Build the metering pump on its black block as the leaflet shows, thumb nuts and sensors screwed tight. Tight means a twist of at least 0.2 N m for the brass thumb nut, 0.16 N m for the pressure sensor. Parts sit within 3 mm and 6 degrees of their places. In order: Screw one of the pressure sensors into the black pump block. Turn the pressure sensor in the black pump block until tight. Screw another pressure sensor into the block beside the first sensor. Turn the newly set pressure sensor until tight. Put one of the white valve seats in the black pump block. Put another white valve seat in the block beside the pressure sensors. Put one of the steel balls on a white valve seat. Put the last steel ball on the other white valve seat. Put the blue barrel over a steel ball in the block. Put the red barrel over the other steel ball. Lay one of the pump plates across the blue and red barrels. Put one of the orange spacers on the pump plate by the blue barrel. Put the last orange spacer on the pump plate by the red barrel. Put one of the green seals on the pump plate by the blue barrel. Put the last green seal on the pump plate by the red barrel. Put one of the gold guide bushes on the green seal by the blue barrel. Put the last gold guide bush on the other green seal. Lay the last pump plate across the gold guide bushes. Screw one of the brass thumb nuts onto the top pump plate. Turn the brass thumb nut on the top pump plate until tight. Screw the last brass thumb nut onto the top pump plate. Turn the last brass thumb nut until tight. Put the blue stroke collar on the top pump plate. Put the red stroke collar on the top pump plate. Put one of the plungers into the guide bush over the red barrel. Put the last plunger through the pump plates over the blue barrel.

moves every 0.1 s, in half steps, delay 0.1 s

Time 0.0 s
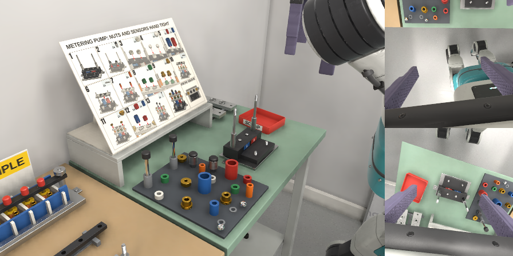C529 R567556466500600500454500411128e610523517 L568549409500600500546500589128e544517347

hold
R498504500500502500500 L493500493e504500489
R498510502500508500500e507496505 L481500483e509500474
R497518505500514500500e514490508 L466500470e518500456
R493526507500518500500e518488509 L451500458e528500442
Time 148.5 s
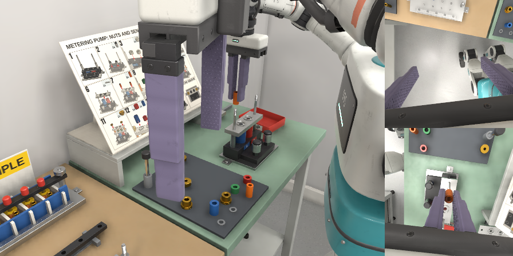C529 R529590459500600500420500560016e584541508 L500549325500600500530500595128e538517270

R500514500
R500514498
R500512500
R500510500
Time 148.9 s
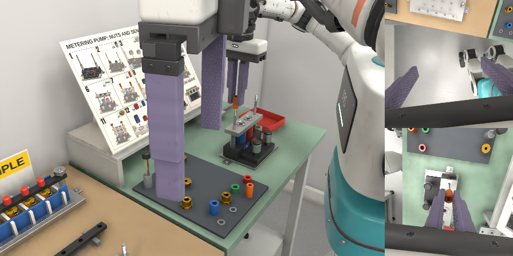C529 R529593459500600500420500559016e584543508 L500549325500600500530500595128e538517270

R500508500
R500506500
R500502500
hold
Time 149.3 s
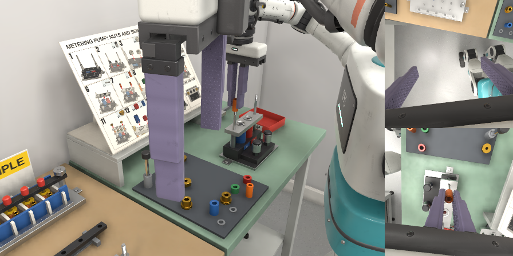C529 R529595459500600500420500560016e584543508 L500549325500600500530500595128e538517270

hold
R500508500
R500518500
R500528500
R500534500
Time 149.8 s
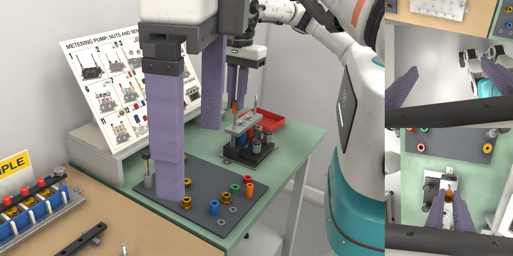C529 R529597459500600500420500559016e584544509 L500549325500600500530500595128e538517270

R500536500
R500532500
R500528500
R500524500
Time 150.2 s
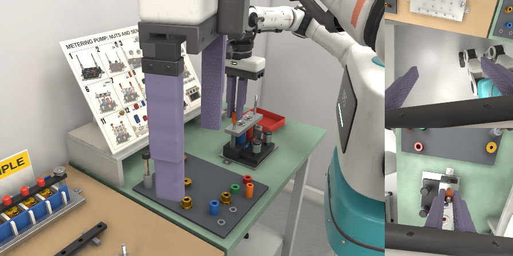C529 R529605459500600500420500560016e585548510 L500549325500600500530500595128e538517270

R500520500
R500514500
R500510500
R500508500
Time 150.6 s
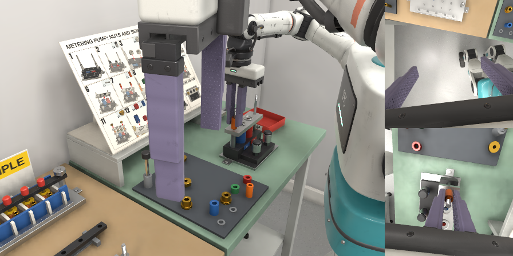C529 R529609459500600500420500560016e585549510 L500549325500600500530500595128e538517270

hold
hold
R500502500500500500514
R500502500500500500512
hold
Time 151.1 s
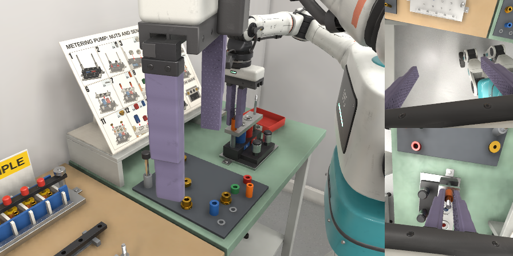C529 R529610459500600500420500560017e585549510 L500549325500600500530500595128e538517270

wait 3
R500500500
hold
hold
R500484500
R500466498e499480496
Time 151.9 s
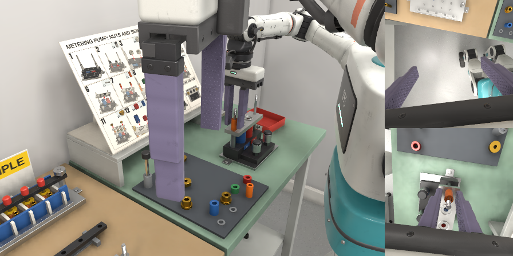C529 R529610459500600500420500560028e585550510 L500549325500600500530500595128e538517270

R492458489500504500500
R481460477500512498500
R466480460500522498500
R456504441500530500500
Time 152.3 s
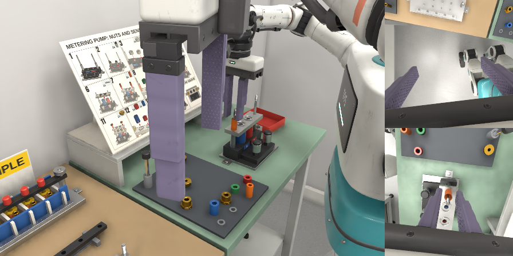C529 R526601456500600500424500565028e578544506 L500549325500600500530500595128e538517270

R461518434500534500500
R469520435500536502500
R482520438500536502500
R492520438500536500500e463486468
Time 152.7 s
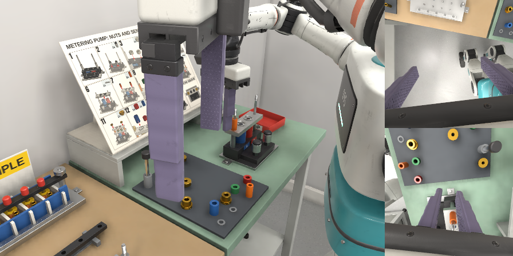C529 R518605442500600500443500583028e565542498 L500549325500600500530500595128e538517270

R505522440498534500500
R515524442498534502500
R528528446500536500500
R537528446500536500500
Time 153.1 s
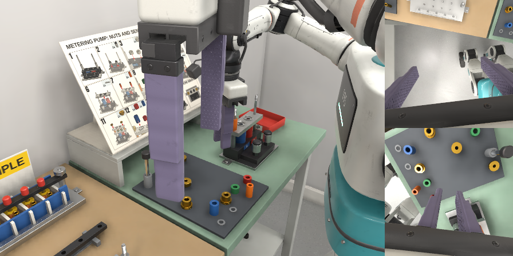C529 R520610428500600500468500595028e558540492 L500549325500600500530500595128e538517270

R545528449498532500500
R551530456498530500500
R548530464500526500500
R541528472500520500500
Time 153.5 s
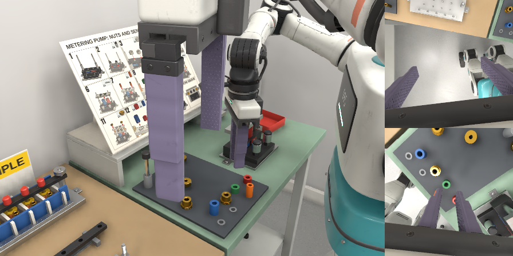C529 R530617418500600500492500600028e554540487 L500549325500600500530500595128e538517270

R529524482500514498500
R517518491500508498500
R507510497
hold
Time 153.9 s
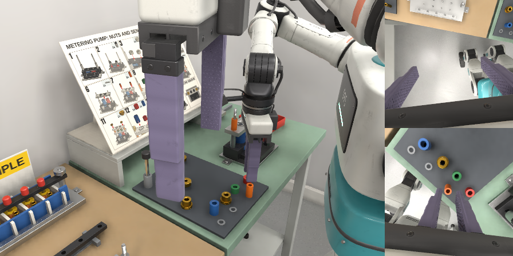C529 R535621414500600500501500600028e552541486 L500549325500600500530500595128e538517270

hold
hold
R498514500
R498528498498500500500
R500534498
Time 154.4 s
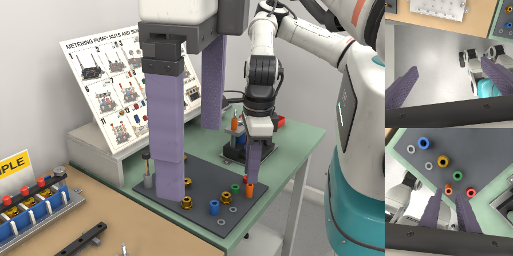C529 R535624414500600500501500600028e552543486 L500549325500600500530500595128e538517270

R500532500
R502528500
R502522500
R500516500
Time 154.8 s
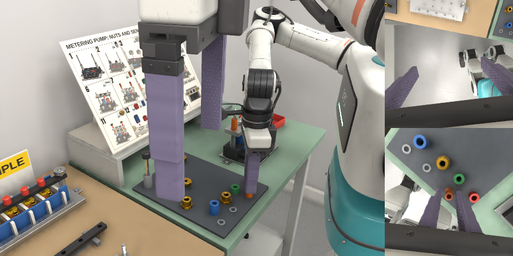C529 R535630414500600499501501600028e551547486 L500549325500600500530500595128e538517270

R500510500
hold
hold
R500500500500500500472
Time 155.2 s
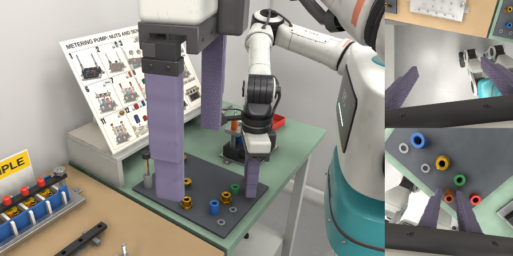C529 R535632414500600499501501600028e550547486 L500549325500600500530500595128e538517270

hold
hold
hold
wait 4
R500484502e504486497
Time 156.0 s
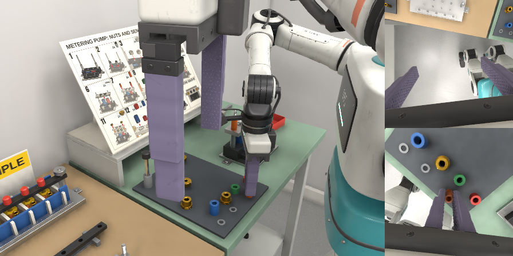C529 R535632414500600500501500600016e550547486 L500549325500600500530500595128e538517270

R501468506500498500500e511474504
R504454522500492500500
R506446542500484500500
R508442564500476500500
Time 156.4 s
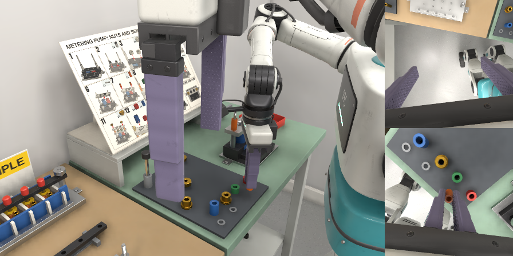C529 R536624417500600499496500600016e556542490 L500549325500600500530500595128e538517270

R513440577502470500500
R514442583502468500500
R514444585502468498500
R515448589502468498500
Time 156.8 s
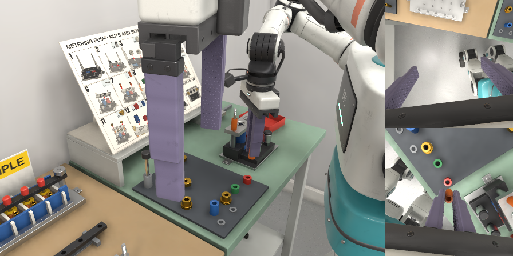C529 R539611434499600499474501597016e575541504 L500549325500600500530500595128e538517270

R513450589502466500500
R513452591502466500500
R513454591502466500500e576512526
R516456593502466498500e571512519
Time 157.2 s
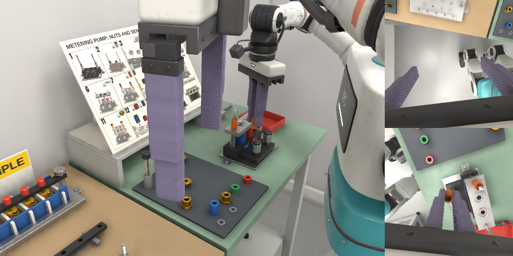C529 R543600454499600499450501587016e594544511 L500549325500600500530500595128e538517270

R514458593502466498500e564512514
R512462587502466500500e553516510
R511470579502470500500
R511480567502476500500
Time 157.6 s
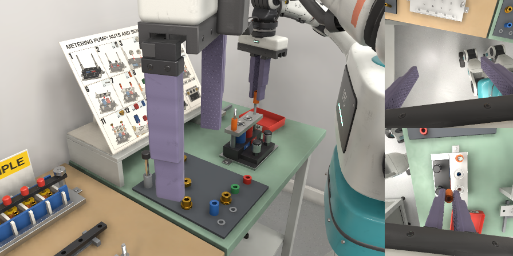C529 R546591473499600499429501571016e607548514 L500549325500600500530500595128e538517270

R508486555502480500500
R505496538502486500500
R503506524502492500500
R500506512502496500500
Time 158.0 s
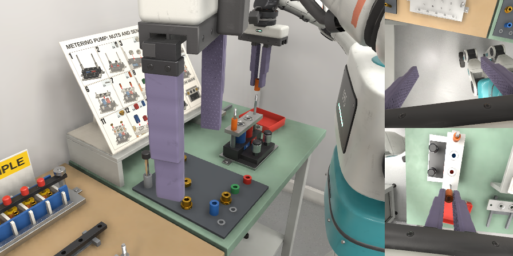C529 R548589484500600499420500560016e611551514 L500549325500600500530500595128e538517270

hold
hold
R500506500
R500512500
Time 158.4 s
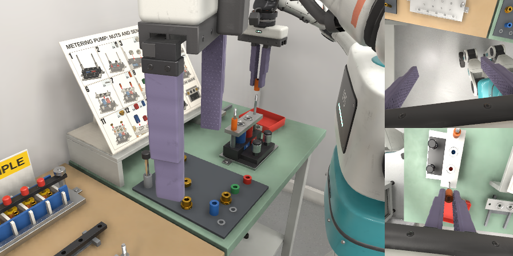C529 R548589485500600500420500559016e611551514 L500549325500600500530500595128e538517270

R502514498
R500514498
R500514500
R500512500
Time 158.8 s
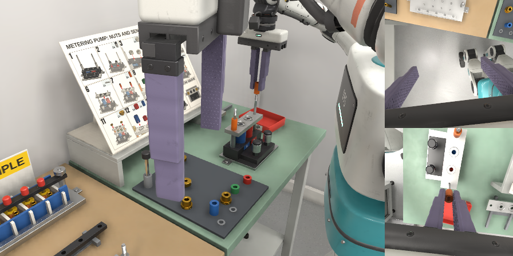C529 R548593485500600500420500559016e612552514 L500549325500600500530500595128e538517270

R500510500
R500508500
R500506500
hold
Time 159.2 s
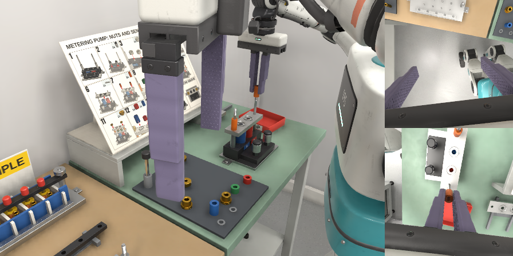C529 R548595485500600500420500560016e612553514 L500549325500600500530500595128e538517270

hold
hold
R500506500
R500516500
R500528500
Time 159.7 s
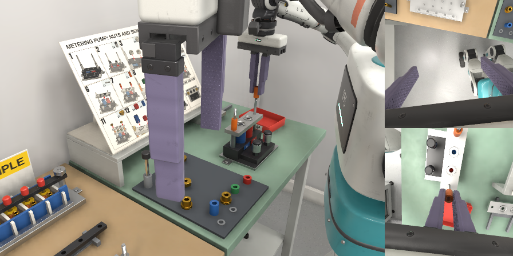C529 R548596485500600500420500560016e613553515 L500549325500600500530500595128e538517270

R500536500
R500536500
R500532500
R500528500
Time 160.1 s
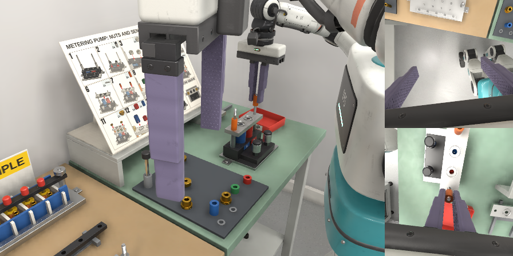C529 R548604485500600500420500560016e615555515 L500549325500600500530500595128e538517270

R500524500
R500518500
R500514500
R500512500
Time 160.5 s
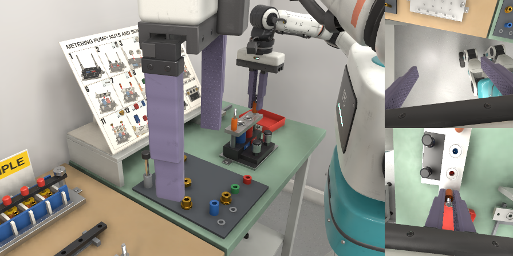C529 R548608484500600500420500559016e615557515 L500549325500600500530500595128e538517270

R500508500
hold
hold
R500504500500500500514
R500504500500500500513
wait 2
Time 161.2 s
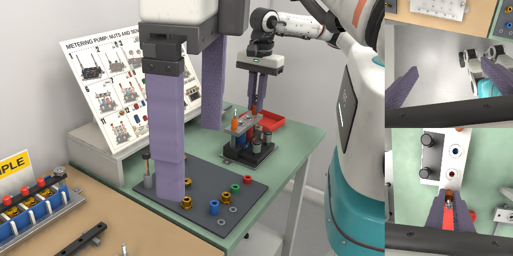C529 R548609484500600500420500560016e615557515 L500549325500600500530500595128e538517270

hold
hold
hold
hold
R500484500
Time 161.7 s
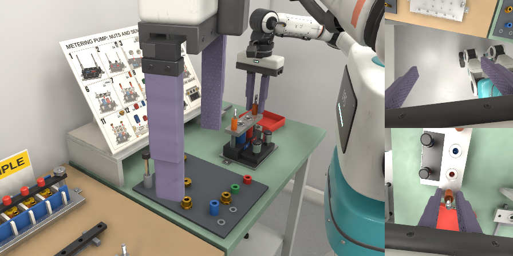C529 R548610484500600500420500559029e616557515 L500549325500600500530500595128e538517270

R498466498
R490452488
R481446473500500500508e458466496
R467448453
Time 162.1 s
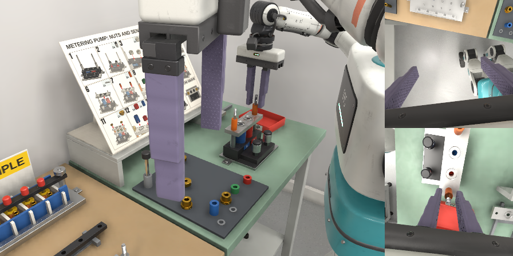C529 R547602483500600500420500560029e611553515 L500549325500600500530500595128e538517270

R455454435
R453468423
R454478417
R459490412
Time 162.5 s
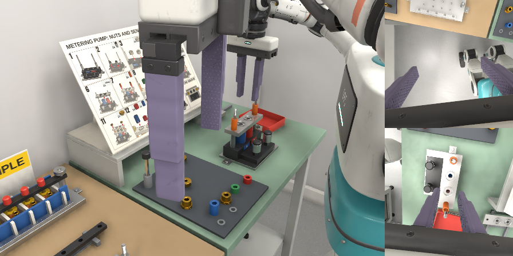C529 R537593468500600500420500560037e592544511 L500549325500600500530500595128e538517270

R464500407e424468466
R472510406
R476516407
R484526407498500500500
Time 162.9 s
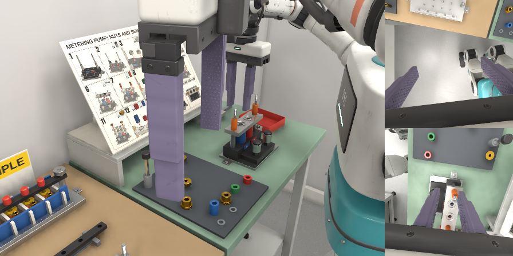C529 R530593450500600501420500560037e579539505 L500549325500600500530500595128e538517270

R489534410
R494548416
R500558423e447504457
R502564436
